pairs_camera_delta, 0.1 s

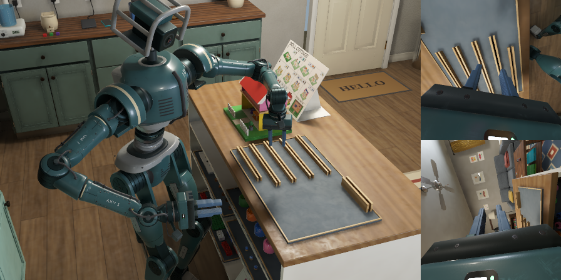R 22 202 1426, 99 -10 12, 1 84 54, 24. L 266 10 1888, 7 84 53, -98 -5 20, 40. Base. Camera 1213, -2 -84 -54

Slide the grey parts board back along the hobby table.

R: position x=+0 y=+0 z=+0 | L: position x=+1 y=+13 z=+2 rotation rx=-0.1 ry=-2.1 rz=-1.3 | base forward=+0 left=+0 turn_left=+0.0
